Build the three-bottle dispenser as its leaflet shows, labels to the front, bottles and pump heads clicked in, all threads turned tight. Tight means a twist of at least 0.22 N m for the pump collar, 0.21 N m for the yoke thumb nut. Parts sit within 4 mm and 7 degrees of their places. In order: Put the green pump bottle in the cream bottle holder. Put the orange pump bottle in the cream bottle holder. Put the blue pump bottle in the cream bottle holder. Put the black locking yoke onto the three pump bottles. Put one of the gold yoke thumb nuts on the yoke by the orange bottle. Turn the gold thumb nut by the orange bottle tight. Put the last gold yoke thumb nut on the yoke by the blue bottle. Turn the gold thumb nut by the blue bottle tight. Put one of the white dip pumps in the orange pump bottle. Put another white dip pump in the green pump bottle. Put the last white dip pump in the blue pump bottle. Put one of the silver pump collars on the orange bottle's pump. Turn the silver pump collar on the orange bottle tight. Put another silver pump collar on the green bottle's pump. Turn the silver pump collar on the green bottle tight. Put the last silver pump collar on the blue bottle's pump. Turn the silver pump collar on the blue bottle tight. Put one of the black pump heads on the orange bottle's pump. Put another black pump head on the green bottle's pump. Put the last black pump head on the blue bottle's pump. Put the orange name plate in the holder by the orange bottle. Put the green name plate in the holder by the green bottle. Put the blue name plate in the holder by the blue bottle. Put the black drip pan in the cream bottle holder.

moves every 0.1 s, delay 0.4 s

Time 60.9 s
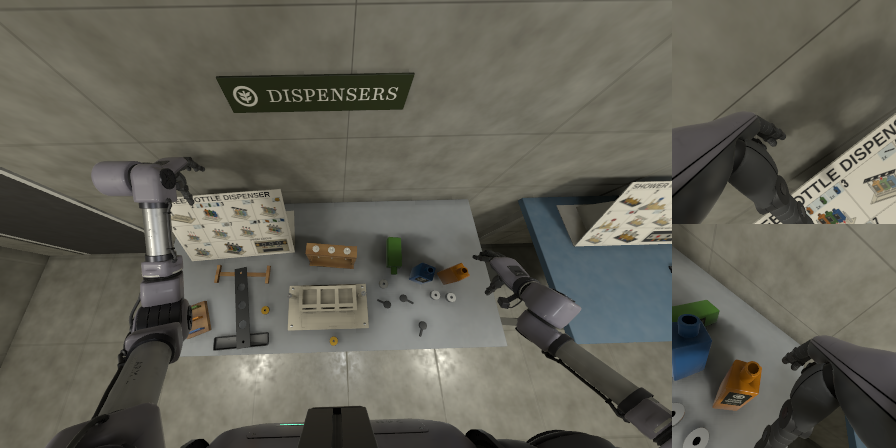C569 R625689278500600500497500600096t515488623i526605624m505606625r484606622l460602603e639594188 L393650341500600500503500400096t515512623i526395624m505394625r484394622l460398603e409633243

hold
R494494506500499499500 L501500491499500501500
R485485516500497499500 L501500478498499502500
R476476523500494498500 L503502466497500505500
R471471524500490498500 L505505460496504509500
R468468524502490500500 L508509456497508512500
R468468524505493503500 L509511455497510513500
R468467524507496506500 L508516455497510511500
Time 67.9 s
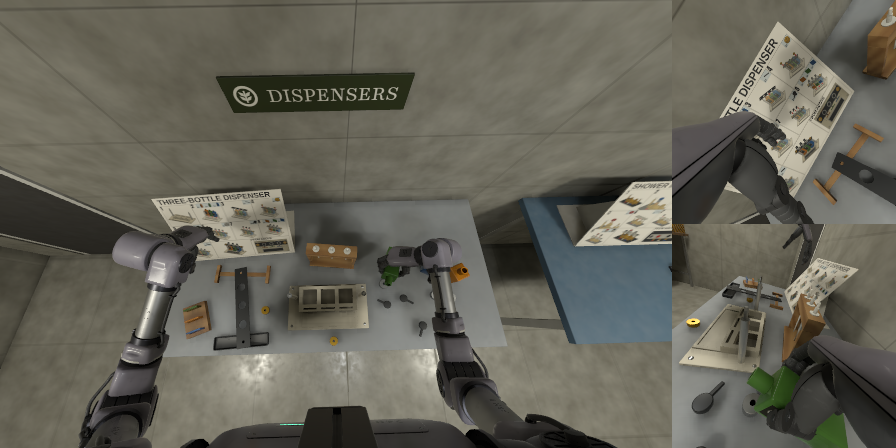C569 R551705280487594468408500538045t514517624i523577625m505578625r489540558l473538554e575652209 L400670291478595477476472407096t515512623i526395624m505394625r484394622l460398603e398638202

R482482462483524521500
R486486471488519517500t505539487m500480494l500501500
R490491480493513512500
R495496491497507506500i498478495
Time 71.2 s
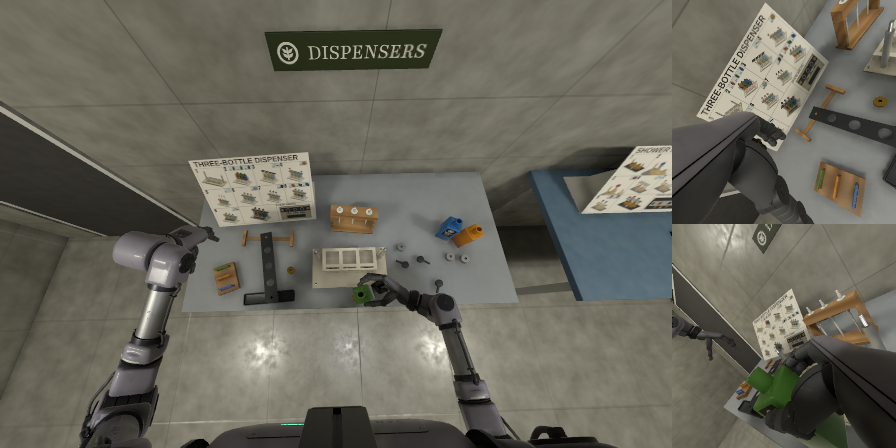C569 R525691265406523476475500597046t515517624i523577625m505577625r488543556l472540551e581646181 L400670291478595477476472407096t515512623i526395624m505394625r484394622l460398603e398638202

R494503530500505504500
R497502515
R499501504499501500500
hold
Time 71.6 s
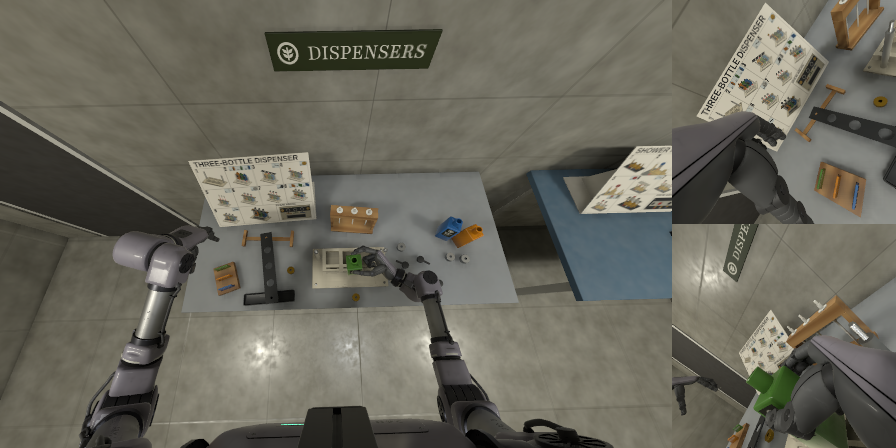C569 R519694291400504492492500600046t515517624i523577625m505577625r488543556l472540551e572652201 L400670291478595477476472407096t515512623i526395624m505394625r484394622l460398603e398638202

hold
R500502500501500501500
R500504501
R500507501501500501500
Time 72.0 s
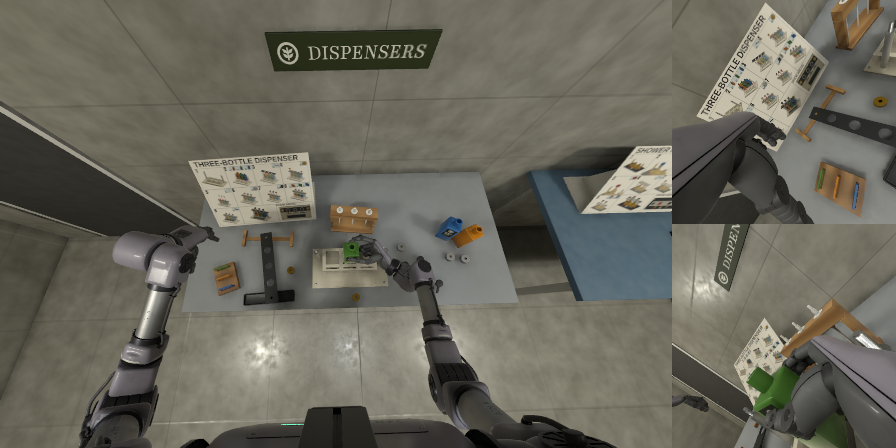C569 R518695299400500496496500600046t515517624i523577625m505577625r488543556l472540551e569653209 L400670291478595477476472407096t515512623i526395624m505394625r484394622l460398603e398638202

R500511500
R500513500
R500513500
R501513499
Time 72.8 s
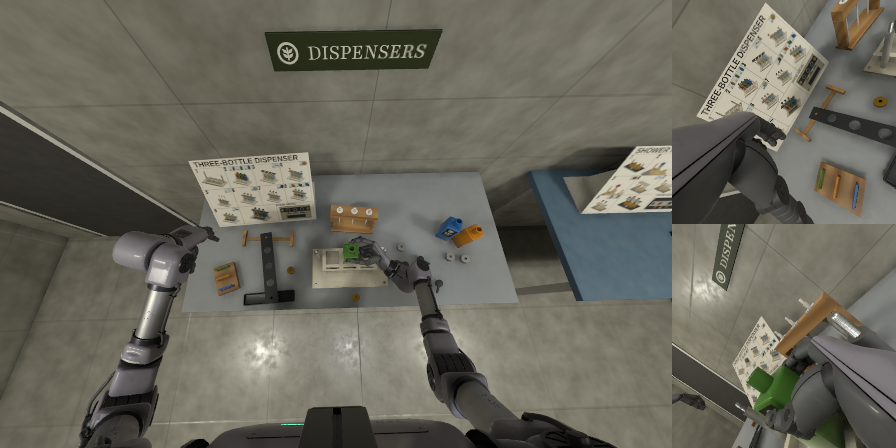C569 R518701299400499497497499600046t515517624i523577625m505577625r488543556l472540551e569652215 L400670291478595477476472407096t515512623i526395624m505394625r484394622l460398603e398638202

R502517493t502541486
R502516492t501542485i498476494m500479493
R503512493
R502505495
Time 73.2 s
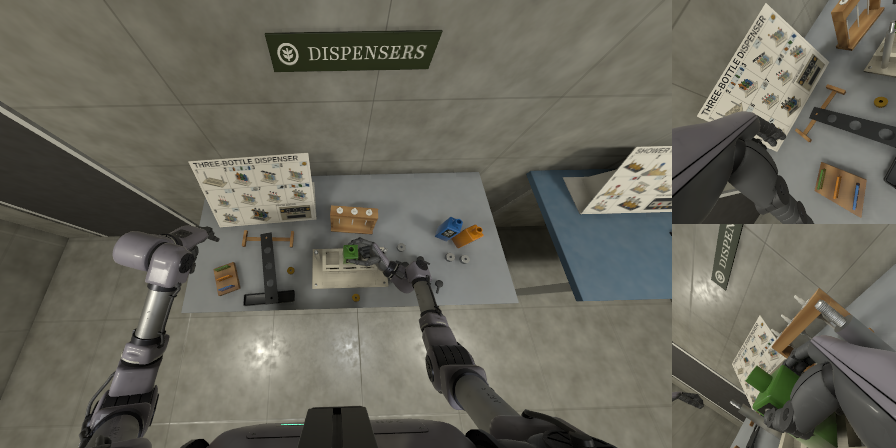C569 R518704300400498496497498600046t517517624i523578625m505577625r488543556l472540551e569652219 L400670291478595477476472407096t515512623i526395624m505394625r484394622l460398603e398638202

R501499496
R500498497
R500499499
hold
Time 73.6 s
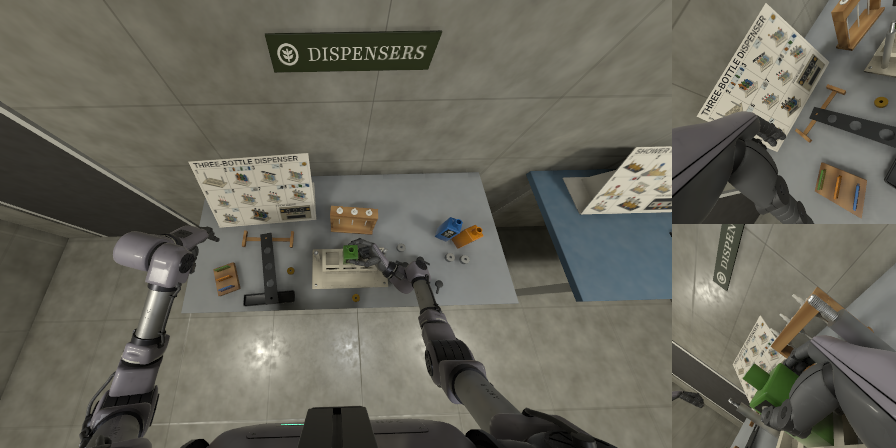C569 R518705300400497496497496600045t521517624i523578625m505577625r488543556l472540551e569652221 L400670291478595477476472407096t515512623i526395624m505394625r484394622l460398603e398638202

hold
hold
Rt501523495i499488498m500489497
Rt501500500i500499500m500499500
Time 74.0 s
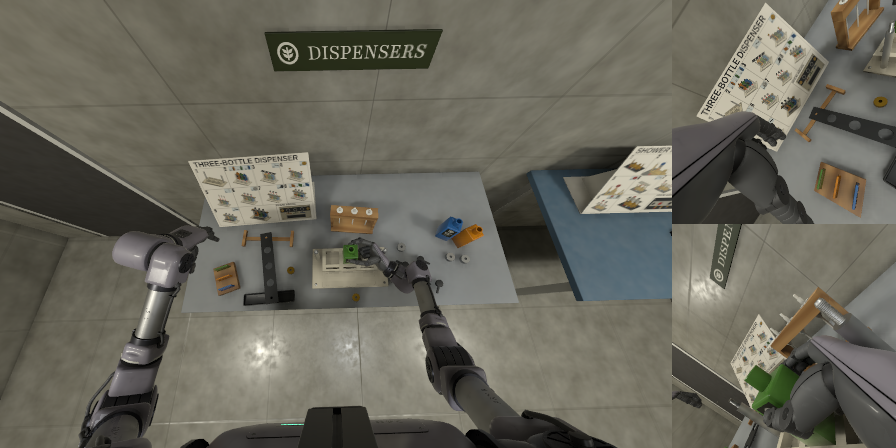C569 R518704300400499497497499600045t518517624i523578625m505578625r488543556l472540551e569652218 L400670291478595477476472407096t515512623i526395624m505394625r484394622l460398603e398638202

Rt500499500i500501500m500501500
hold
Rt499500500i500501500
Rt500499500m500500499
Rt500495500i500504500m500504500
Rt499492500i501508500m500508500r500498505l500499504
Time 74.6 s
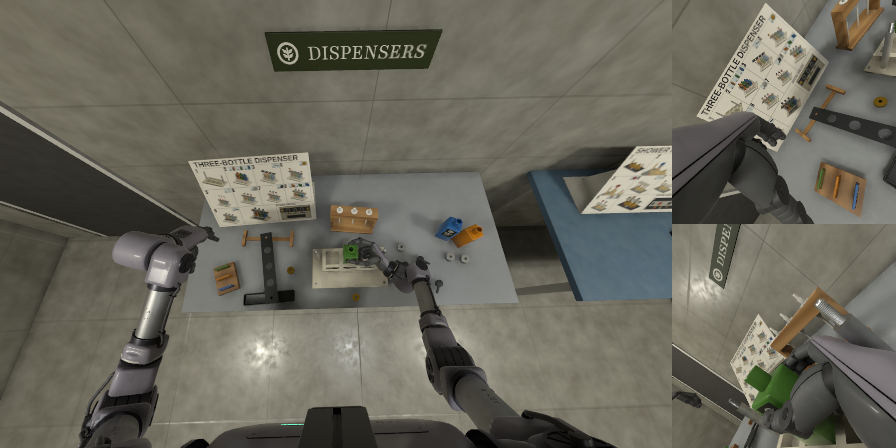C569 R518704300400499497497499600048t518516625i523579625m505579626r488543556l472540551e569652218 L400670291478595477476472407096t515512623i526395624m505394625r484394622l460398603e398638202

Rt498491500i501510500m500511500r500497506
Rt498494500i501506500m500506500r500497507l500499505
Rt498498500i500501500m500501500r500499506l500499504
Ri500498500m500497500l500499504
R499495500500502500500i500497500
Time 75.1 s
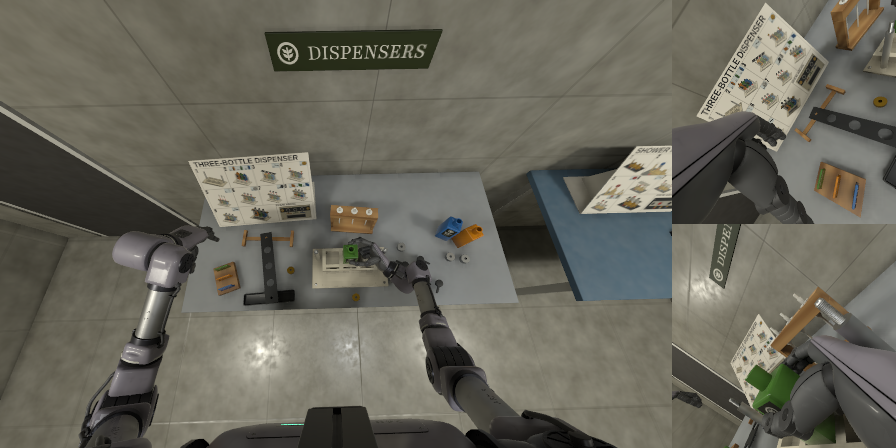C569 R518704299400499496496499600058t518511625i524584626m505584625r488542557l472540552e569652218 L400670291478595477476472407096t515512623i526395624m505394625r484394622l460398603e398638202

R497487498500507500500
R497477497500508500500
R498466497500505500500
R500458500
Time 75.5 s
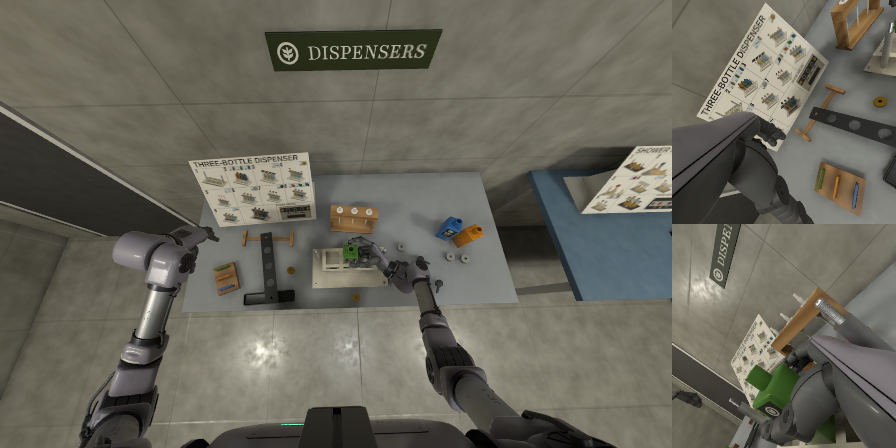C569 R518704299400499496496499600069t515506625i524589626m505589625r489540565l473538558e569652218 L400670291478595477476472407096t515512623i526395624m505394625r484394622l460398603e398638202

R500454500
R509459502500498497500t500502500i500497500m500496500
R524468506500495492500t500506500i499494500m500493500
R541478510501491485500t500509500i499491500m500490500
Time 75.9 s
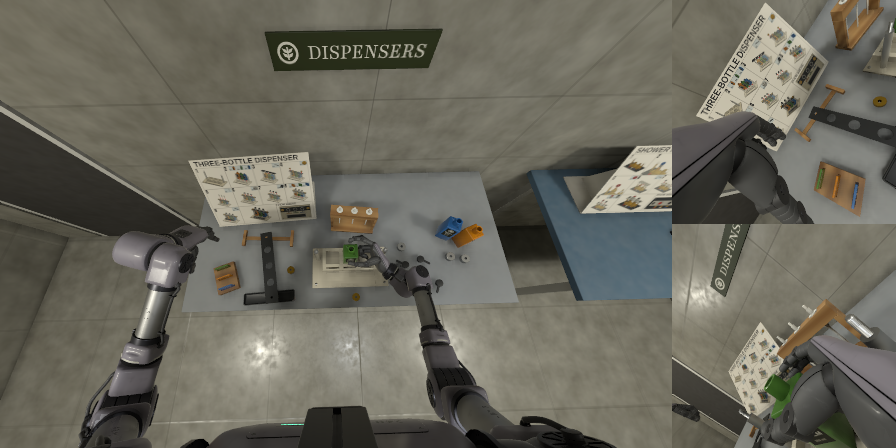C569 R517695299400499505505499600067t515506625i524588626m505588625r489540566l473538559e568653205 L400670291478595477476472407096t515512623i526395624m505394625r484394622l460398603e398638202

R552491511501487480500t500510500i499494500m500495500
R557500512502486478500t500503500i500495500m500495500
R560503513503485477500t500503500i500496500m500497500
R559503512505485477500t500502500i500498500m500498500
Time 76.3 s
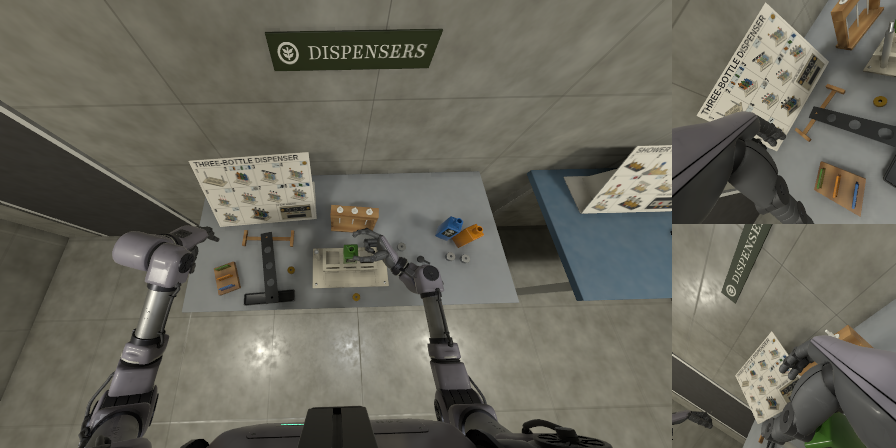C569 R521678300400506502502499600062t515508625i524585626m505584625r489540566l473538559e573652197 L400670291478595477476472407096t515512623i526395624m505394625r484394622l460398603e398638202

R557503512506486477500t501515497i499493498m500493498r500500499l500500499
R556503511507486478500t500501500i500499500m500499500r500500501l500499500
R557503511508485478500t500499500
R557504511509485478500r500500501l500500501
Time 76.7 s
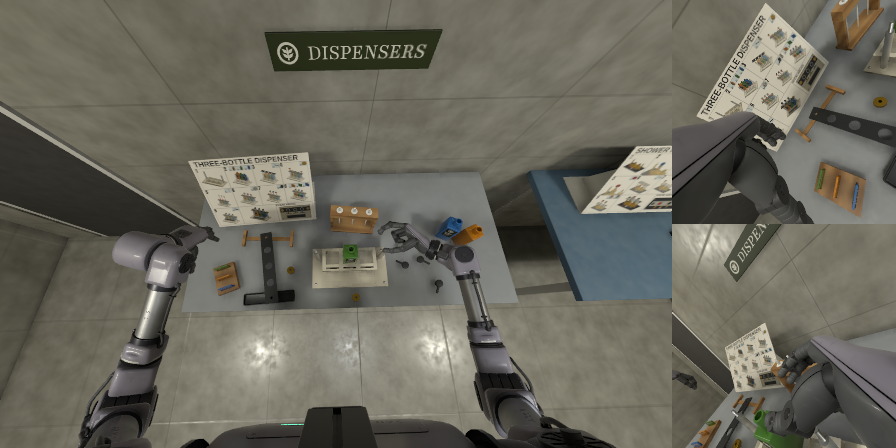C569 R546677304409537483481499598047t515515625i523577626m505577625r489540566l473538559e595646208 L400670291479595477476472407096t515512623i526395624m505394625r484394622l460398603e398638202

R556504511510486479500
R556504510512486480500
R557505509513485480500
R557505509514485480500
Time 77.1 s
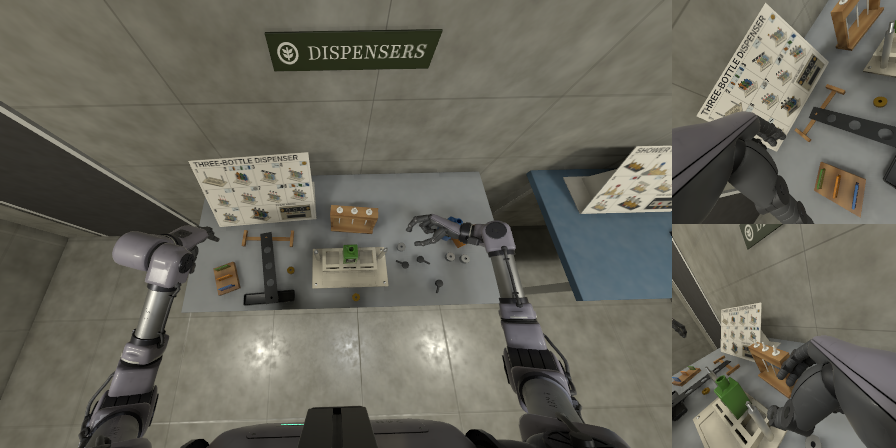C569 R568679308428563472463499593036t515522624i523574625m505573625r489540566l473537559e607637221 L400670291478595477476472407096t515512623i526395624m505394625r484394622l460398603e398638202

R556505509515485481500
R556505508516485482500
R555505507516486484500
R547505506514488487500
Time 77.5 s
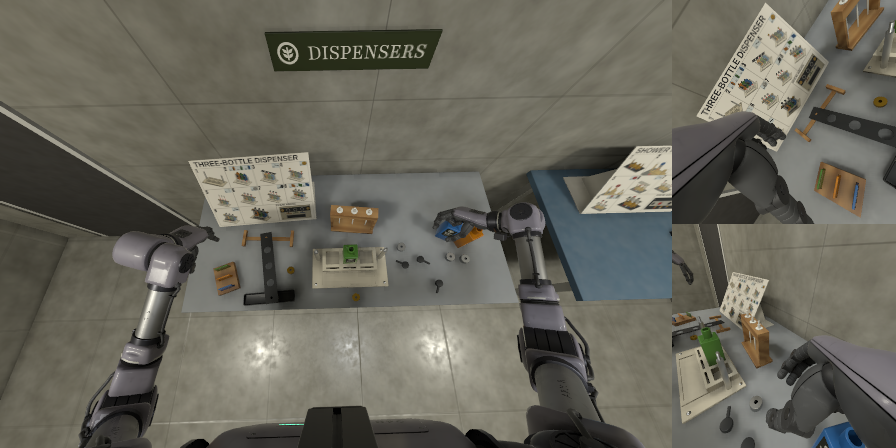C569 R597682313461588473441499581041t515519624i523575626m505575625r489540566l473538560e612631230 L400670291478595477476472407096t515512623i526395624m505394625r484394622l460398603e398638202

R536504505511491490500
R521503503507494494500
R509502501
R501500501501500499500
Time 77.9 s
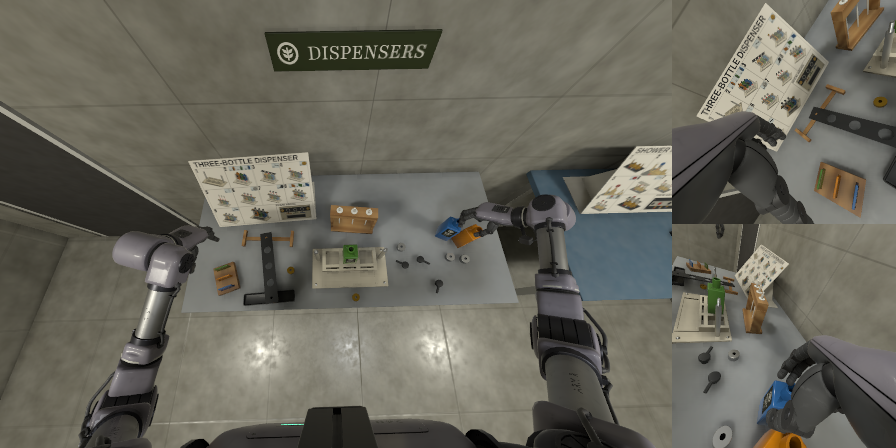C569 R622685317489599489425499566041t515519624i523575626m505575625r489540566l473538560e616625236 L400670291478595477476472407096t515512623i526395624m505394625r484394622l460398603e398638202

hold
hold
R500507500
R500514500
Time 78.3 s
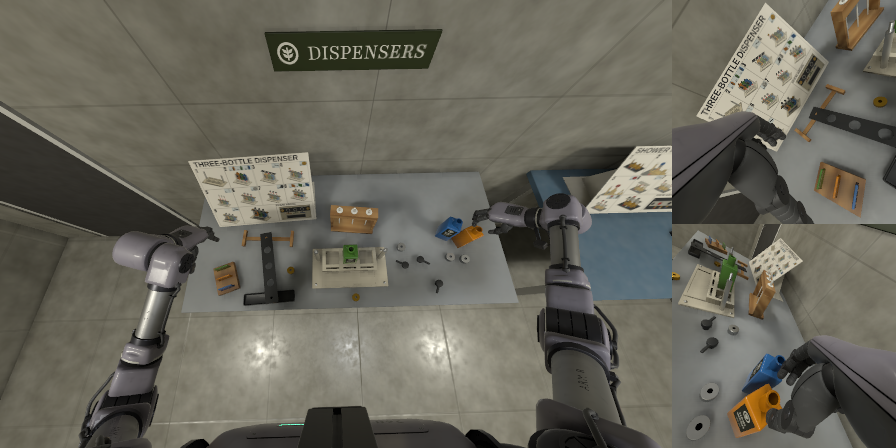C569 R633686319499600500419500559041t515519624i523575626m505575625r489540566l473538560e617622238 L400670291478595477476472407096t515512623i526395624m505394625r484394622l460398603e398638202

R499517500
R500517500500499499500
R500516500
R499514500t500502500i500498500m500498500
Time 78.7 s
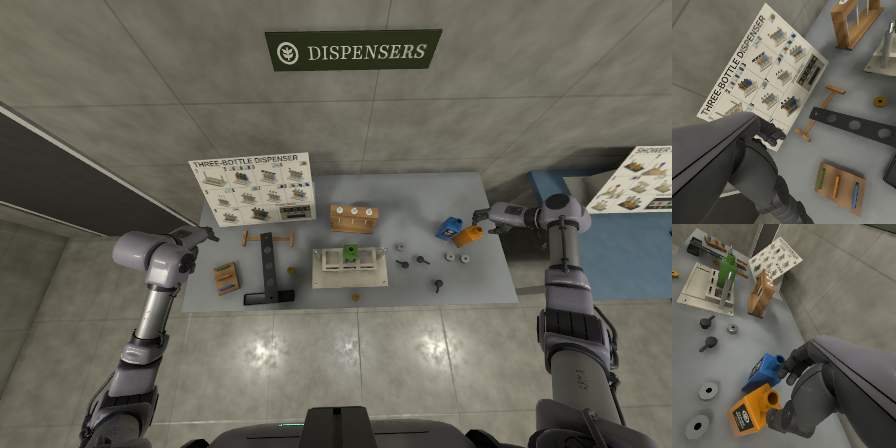C569 R634687319500600500419500559041t515519624i523575626m505575625r489540566l473538560e617623238 L400670291478595477476472407096t515512623i526395624m505394625r484394622l460398603e398638202

R500508500t500506500i499494500m500495500
Rm500495500
Ri499494500m500495500
Rt500504500i499494500m500495500
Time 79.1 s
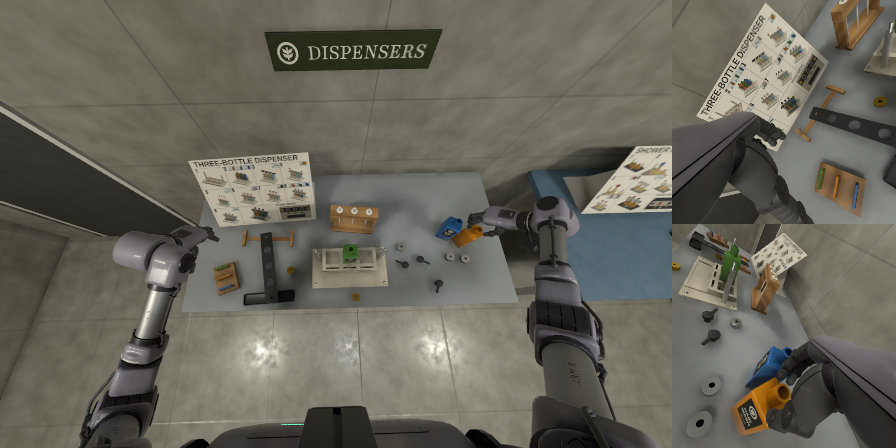C569 R633694319500600500419500558041t515519624i523575626m505575625r489540566l473538560e614624242 L400670291478595477476472407096t515512623i526395624m505394625r484394622l460398603e398638202

Ri499494500m500495500
Rt500504500i499494500m500495500
Rt500504500i499494500m500495500
Rt500501500i499493500m500495500
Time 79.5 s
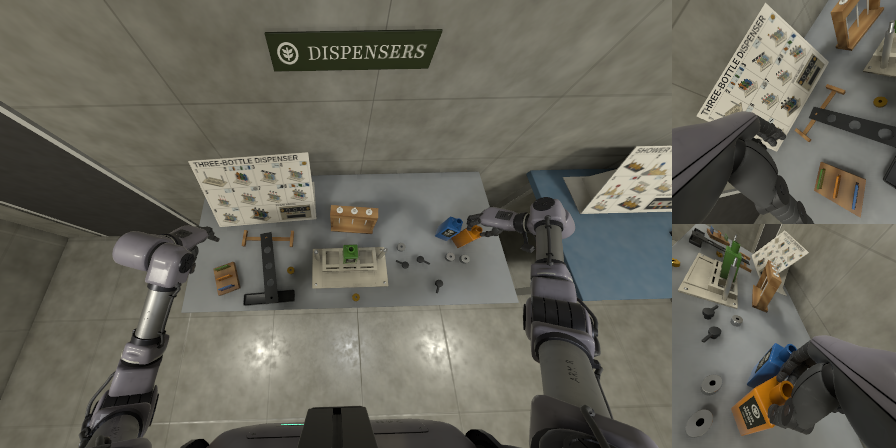C569 R633696319500600500419500558030t515524624i522569626m505570625r489540566l473538560e613624244 L400670291478595477476472407096t515512623i526395624m505394625r484394622l460398603e398638202

Rt500499500i500499499m500495500
Rt500502500i500496499m500499500
Rt502520495i499491497m500494497r500500498l500500499
Rt504535487i499483494m500488493r500500497l500500497
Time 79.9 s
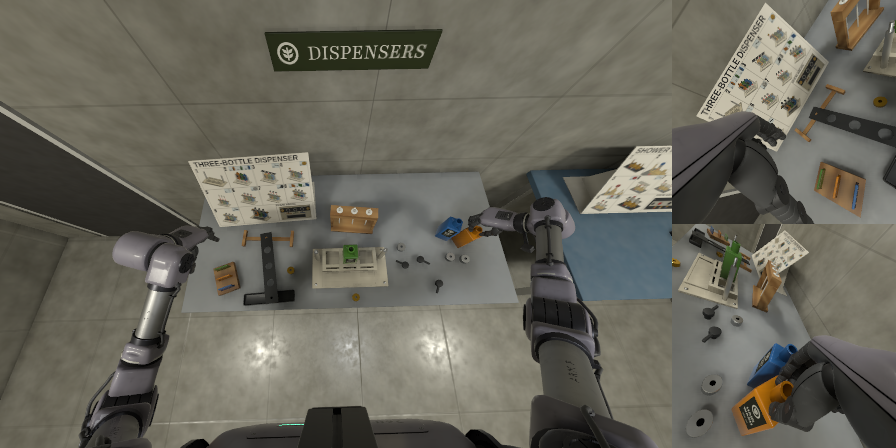C569 R633696319500600500419500558021t515527625i522563626m505564625r489540566l473538560e613624243 L400670291478595477476472407096t515512623i526395624m505394625r484394622l460398603e398638202

Rt505543479i498477490m500482490r500500497
R500498500t505541480r500500497
R500488500i498476490m500480490r500500497l500500498
R500474500r500500497l500500498
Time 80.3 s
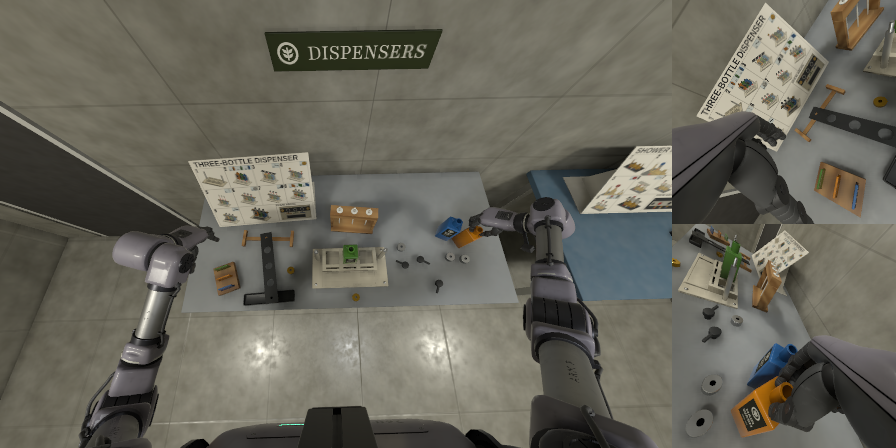C569 R633696319500600500419500558020t515526625i522561626m505561626r489540566l473538560e613624243 L400670291478595477476472407096t515512623i526395624m505394625r484394622l460398603e398638202

R501456500t507533486i498480492m500483492r500500497l500500498
R500444499t508531487i498482492m500484492r500501497l500500498
R494441495500501501500t509535484i498480491m500482491r500501497l500501498
R485446489500503501500t508539482i498478490m500481490l500501498
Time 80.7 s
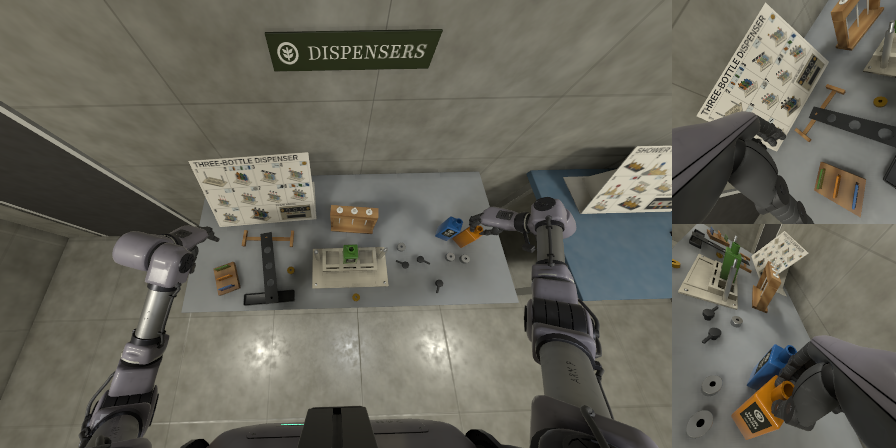C569 R633694319500600500419500558016t512530624i522560626m505561625r489540562l473538557e614624242 L400670291478595477476472407096t515512623i526395624m505394625r484394622l460398603e398638202

R469466479500505500500t508540480i498476490m500480490r500501498l500501498
R455486471500507500500l500501498
R448505467500508502500r500501499
R446512466500508502500
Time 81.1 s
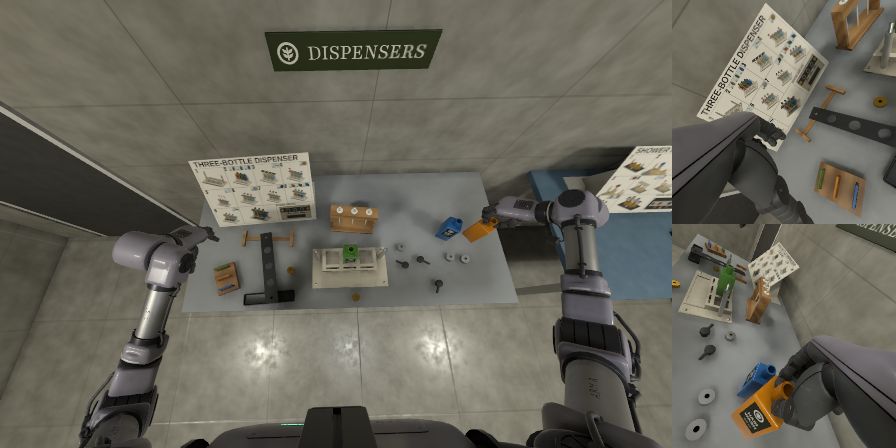C569 R632673318501600500419500559016t514530624i522560626m505561625r488541558l473538554e624619232 L400670291479595477476472407096t515512623i526395624m505394625r484394622l460398603e398638202

R447516465500508501500
R448516466500508501500
R448516466500508501500
R448515467500507501500
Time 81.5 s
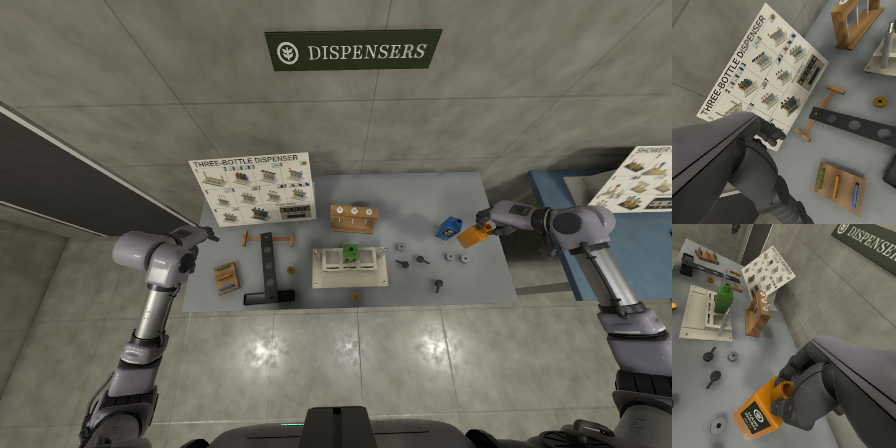C569 R618664309502600500424501565015t514530624i522560626m505561625r488542556l472539552e635607213 L400670291479595477476472407096t515512623i526395624m505394625r484394622l460398603e398638202

R449515467500507501500
R451514468501508501500
R454514470500508500500
R456513471500507500500
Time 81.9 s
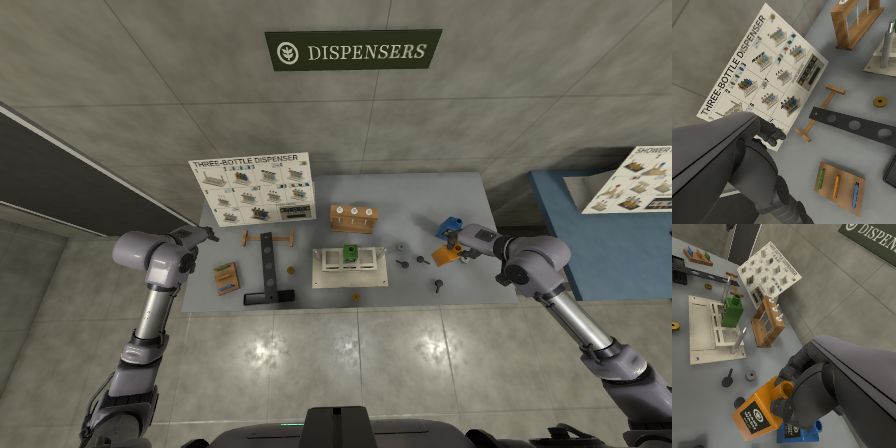C569 R596671294501600500432501573015t515530624i522560626m505561625r488542556l472539551e633611198 L400670291478595477476472407096t515512623i526395624m505394625r484394622l460398603e398638202

R462511476500505500500
R472508482499504500500
R485504491
R494501497
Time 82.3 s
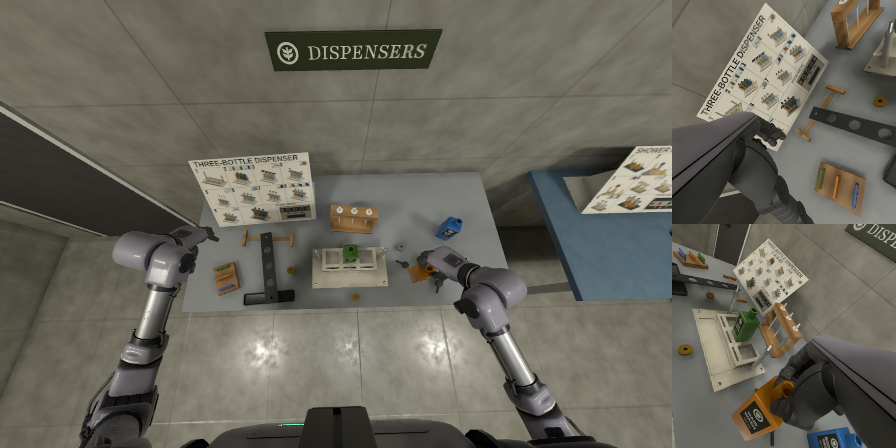C569 R572678278500600500442500582015t515530624i522560626m505561625r488542556l472539551e602637181 L400670291478595477476472407096t515512623i526395624m505394625r484394622l460398603e398638202

R500500500
hold
hold
hold
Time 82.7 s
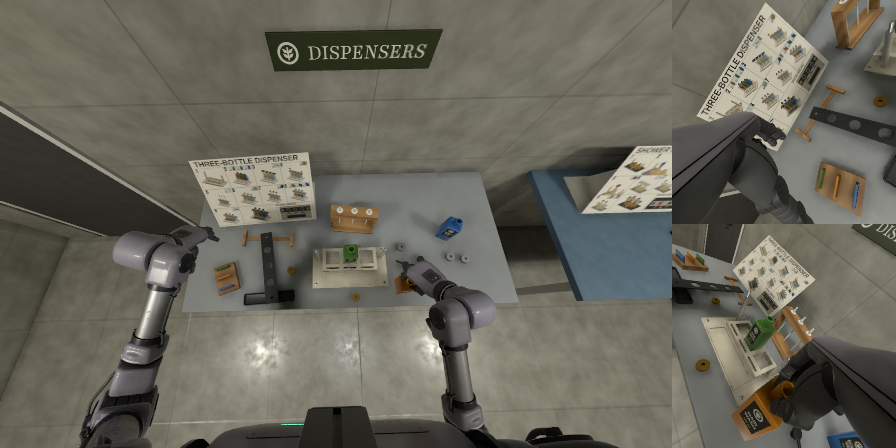C569 R560681270500600500448500585015t515530624i522560626m505561625r488542556l472539551e570645172 L400670291478595477476472407096t515512623i526395624m505394625r484394622l460398603e398638202

hold
R500500501
Ri498475488r500501500l500501499
hold
hold
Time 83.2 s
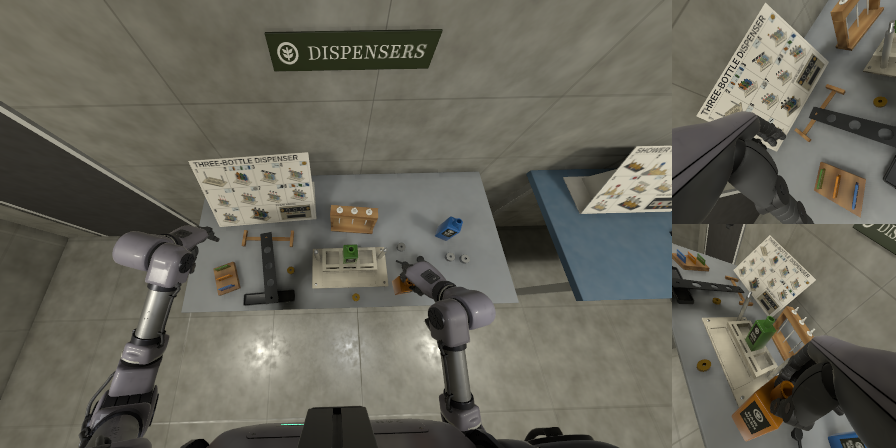C569 R559681270500600500447500585015t515530624i522560626m505561625r488542556l472539551e569645172 L400670291478595477476472407096t515512623i526395624m505394625r484394622l460398603e398638202

R500500500 B501501500
B502508500
B505520500
B508534500
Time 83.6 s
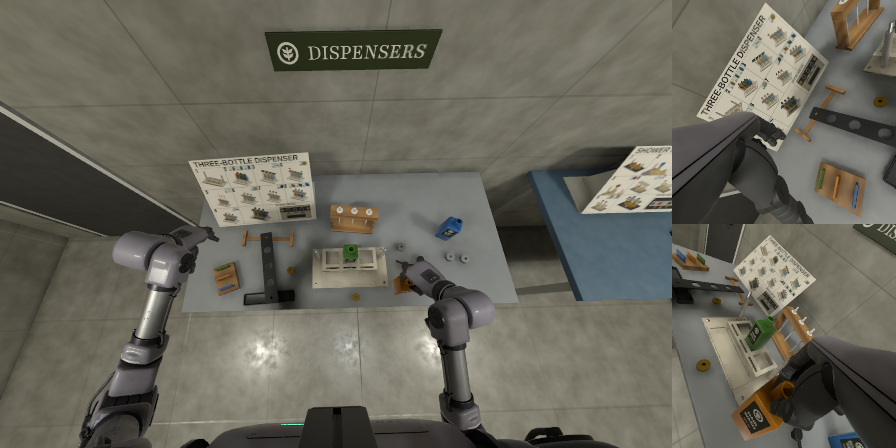C569 R559681271500600500447500585015t515530624i522560626m505561625r488543556l472540550e569645172 L400670291478595477476472407096t515512623i526395624m505394625r484394622l460398603e398638202

B511546500
B513554500
B514559501
B515562501
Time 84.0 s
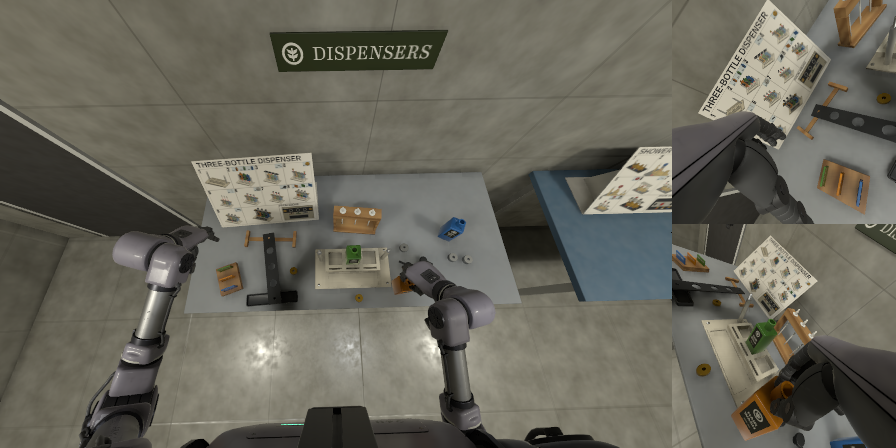C569 R560681270500600500447500585015t515530624i522560626m505561625r488543556l472540550e571645172 L400670291478595477476472407096t515512623i526395624m505394625r484394622l460398603e400638202

B515561500
B514557500
B513552500
B511542500
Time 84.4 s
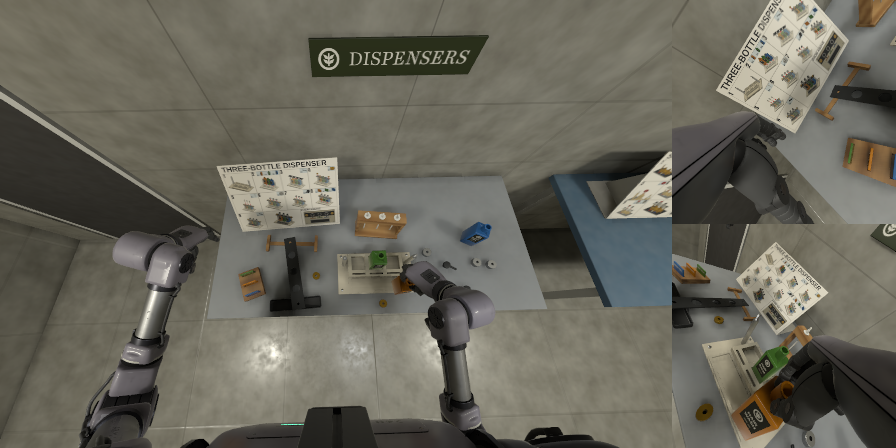C569 R560681271500600500447500585015t515530624i522560626m505561625r488543556l472540550e573645171 L400670291478595477476472407096t515512623i526395624m505394625r484394622l460398603e402638201

B508531500
B505520500
hold
hold
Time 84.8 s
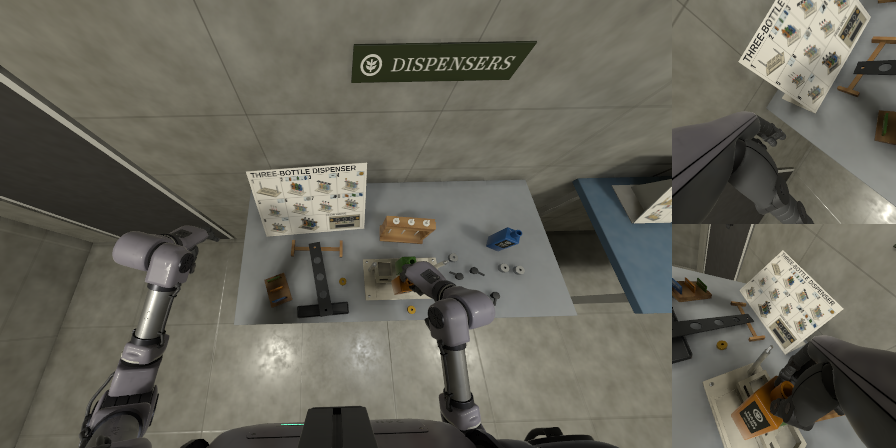C569 R559681271499600500447500585015t515530624i522560626m505561625r488543556l472540550e572645172 L400669291478595477476472407096t515512623i526395624m505394625r484394622l460398603e401638201

R502500501 B500500500
R500502508
R500505517
R503508525
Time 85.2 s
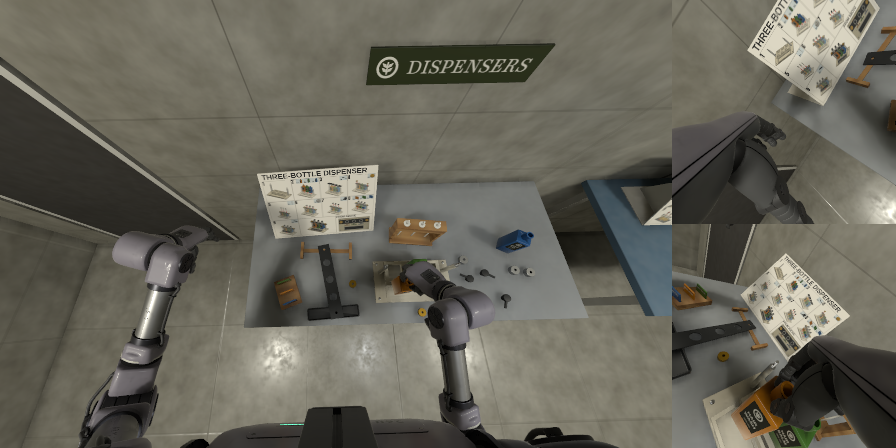C569 R559681271500600500447500585015t515530624i522560626m505561625r488543556l472540550e569645172 L400670291478595477476472407096t515512623i526395624m505394625r484394622l460398603e398638202

R503510530
R501508525
R501505518
R501503508
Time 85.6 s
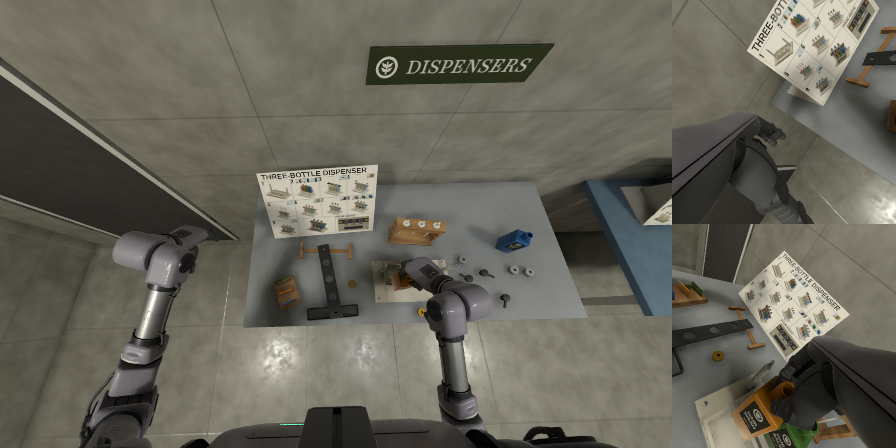C569 R560683275500600500447500585015t515530624i522560626m505561625r488543556l472540550e570647176 L400670291478595477476472407096t515512623i526395624m505394625r484394622l460398603e398638202

R500501503t507533486i498479491m500484492r500500499
R500500500t506529488i498481492m500486493
hold
hold
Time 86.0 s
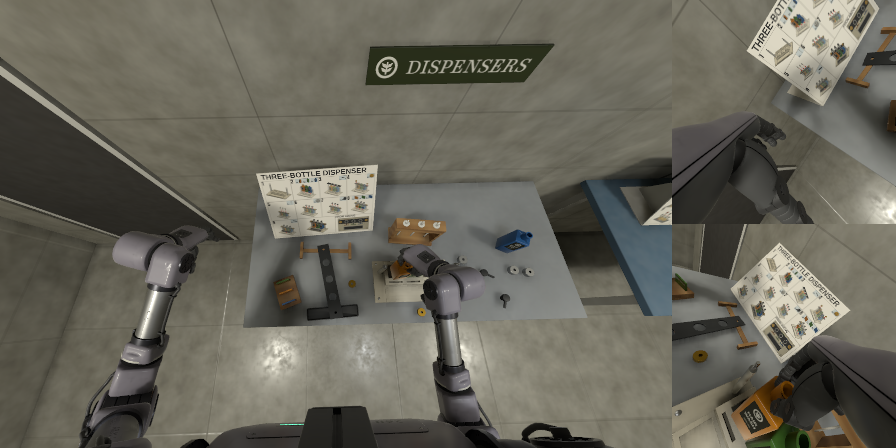C569 R560686285500600499447500585015t515530624i522560626m505561625r488543556l472540550e570650186 L400670291478595477476472407096t515512623i526395624m505394625r484394622l460398603e398638202

hold
hold
R500499499500500499500
hold
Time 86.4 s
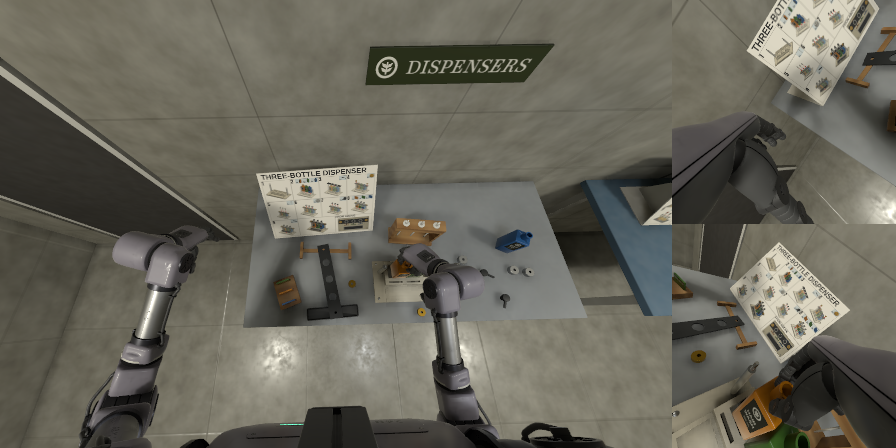C569 R560686285500600500447500585016t516529624i522560626m505560625r488543555l472540550e570650187 L400670291478595477476472407096t515512623i526395624m505394625r484394622l460398603e398638202

Rt501530488m500487494r500500501
hold
hold
hold
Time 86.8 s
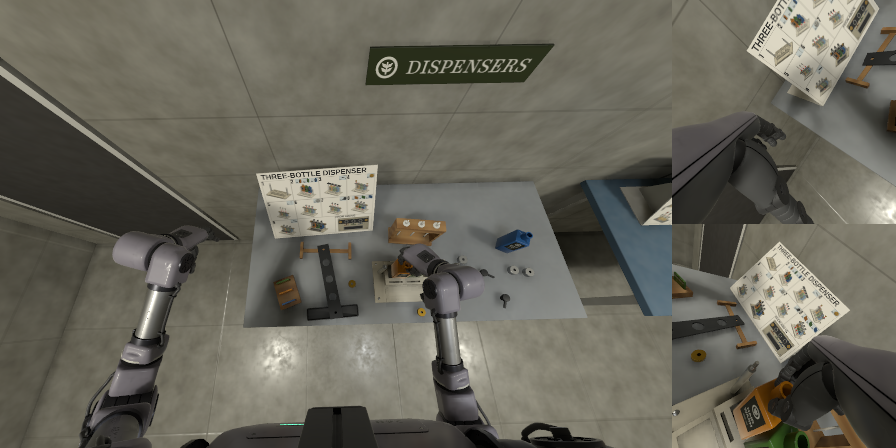C569 R561686285500600500447501585016t518529624i522560626m505560625r488543555l472540550e569650187 L400670291478595477476472407096t515512623i526395624m505394625r484394622l460398603e398638202

hold
hold
hold
hold
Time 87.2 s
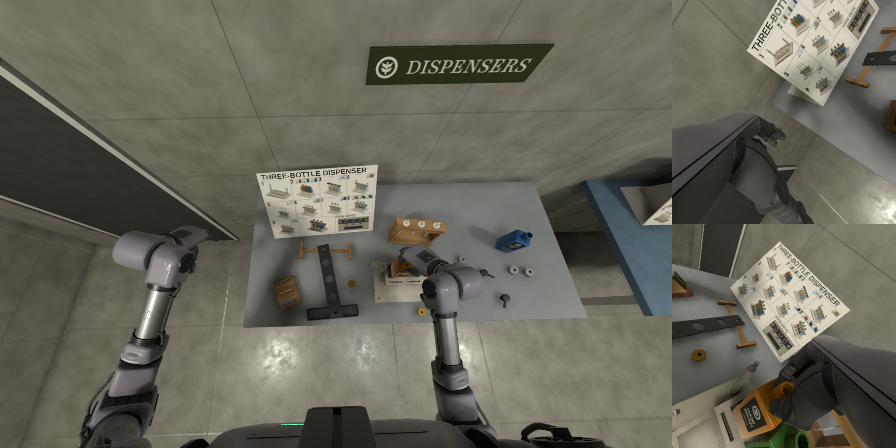C569 R561686285501600500447501585016t516529624i522560626m505560625r488543556l472540550e569650187 L400670291478595477476472407096t515512623i526395624m505394625r484394622l460398603e398638202

R498503502501498502500
R496505503501496504500
R497508502
R499509501501498501500t501530489
R499512500
R501513500t502532487m500486493
R500513499t504536484i498480491m500484492
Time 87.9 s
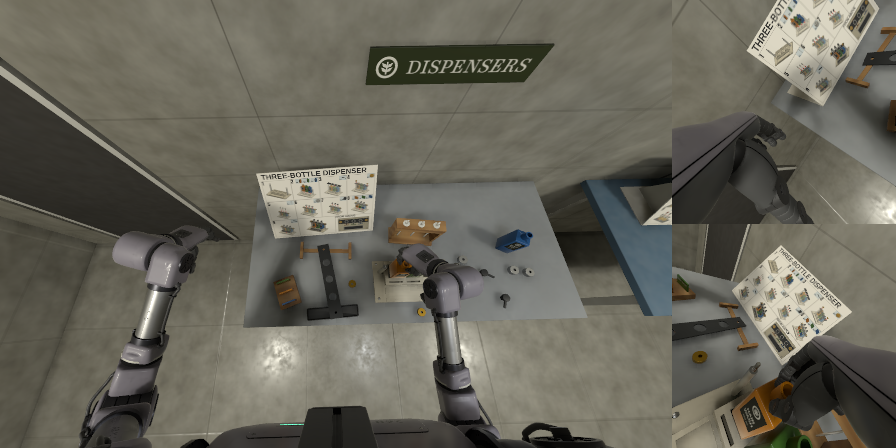C569 R560687286498600500445499583016t516529624i522560626m505560625r488543556l472540550e571650187 L400670291478595477476472407096t515512623i526395624m505394625r484394622l460398603e398638202

R499511499t504539481i498478490m500482490
R499510499t504540480i498477489m500481490
R500510498
R500515496
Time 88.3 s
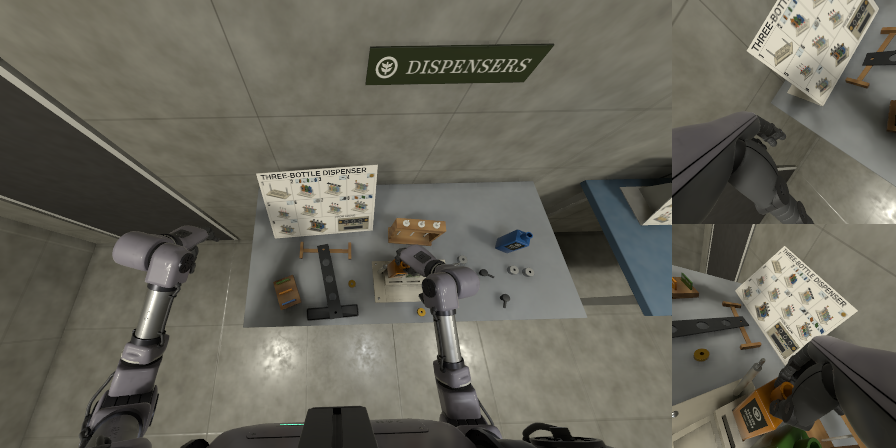C569 R559692286497600501443497582016t515529624i521559626m505560625r488543556l472540550e571650187 L400670291478595477476472407096t515512623i526395624m505394625r484394622l460398603e398638202

R500518494
R500519494
R500518495
R500511496499500500500
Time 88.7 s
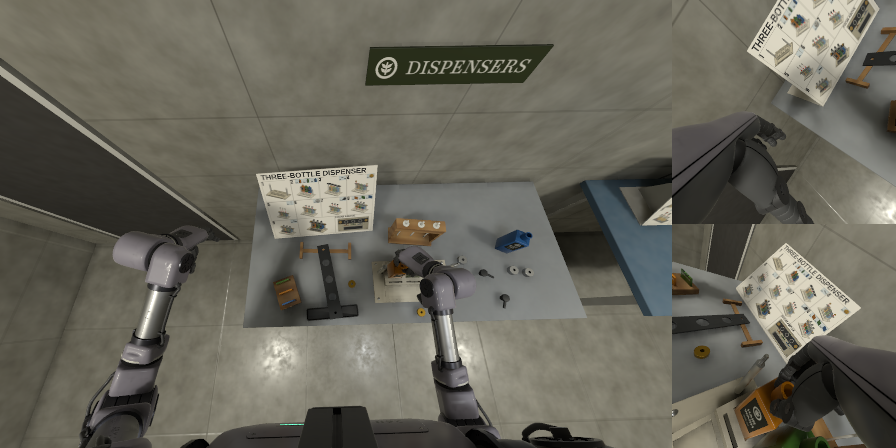C569 R559695286497600501444497583015t515529624i521559626m505560625r488543556l472540550e570650186 L400670291478595477476472407096t515512623i526395624m505394625r484394622l460398603e398638202

R500504498
R500500499
R500497500
R500497500
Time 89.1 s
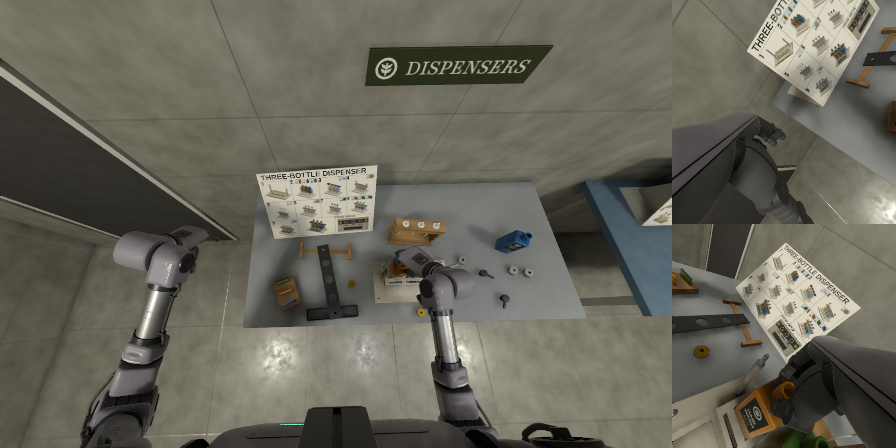C569 R559695286497600501444497583015t515529623i521559625m505560625r488543556l472540550e570650186 L400670291478595477476472407096t515512623i526395624m505394625r484394622l460398603e398638202

hold
Rt505540481i498478490
hold
hold
